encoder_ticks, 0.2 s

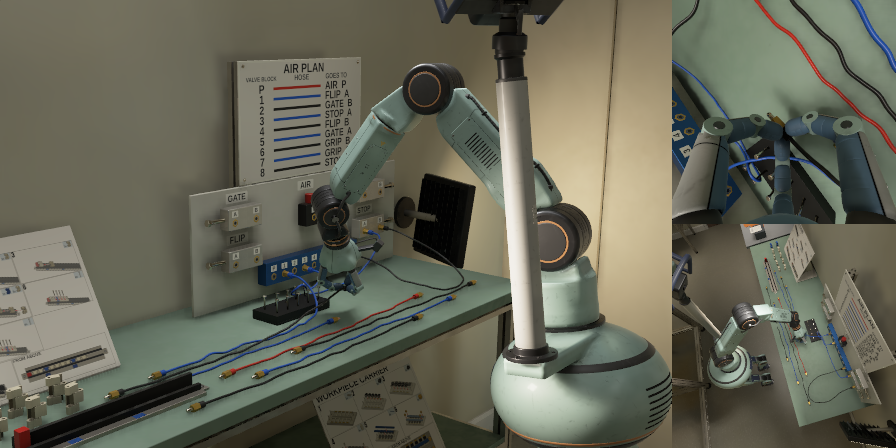R joints -13 30 107 130 -41 127, 499 -8 60, 18 -45 -87, -22 85 -48, 8, tips 0 -10 128, 11 4 132, -12 5 131. Torso joints 275. Base. Camera -790 1548 659, 63 -74 -21, -76 -65 1
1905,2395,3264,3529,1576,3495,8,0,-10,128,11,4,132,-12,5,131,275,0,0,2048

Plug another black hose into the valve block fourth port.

1985,2318,3335,3504,1736,3423,0,0,-8,127,-2,0,123,-1,1,123,275,0,0,2048
